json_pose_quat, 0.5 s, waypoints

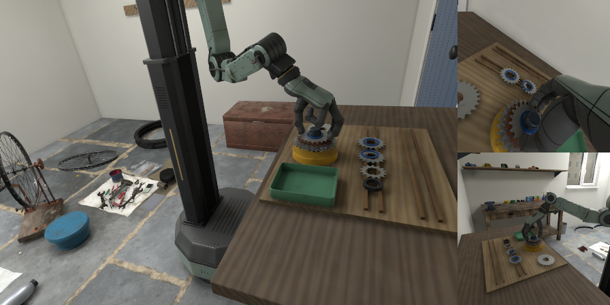R 520 -292 944, 0 1 -100, 99 -16 0, 65, tips 19 15 149, 31 97 150, 8 101 150, -13 51 68. Base. Camera 598 -1046 1298, -38 79 -48, 92 37 -12
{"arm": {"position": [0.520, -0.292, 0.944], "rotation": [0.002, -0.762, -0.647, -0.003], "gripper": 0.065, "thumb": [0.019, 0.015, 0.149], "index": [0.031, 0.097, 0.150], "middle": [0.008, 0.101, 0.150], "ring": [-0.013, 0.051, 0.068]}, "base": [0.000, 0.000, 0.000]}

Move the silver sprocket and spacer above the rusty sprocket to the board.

{"arm": {"position": [0.520, -0.292, 0.963], "gripper": 0.050, "thumb": [0.020, 0.030, 0.147], "index": [0.030, 0.091, 0.149], "middle": [0.008, 0.092, 0.149], "ring": [-0.013, 0.052, 0.067]}}
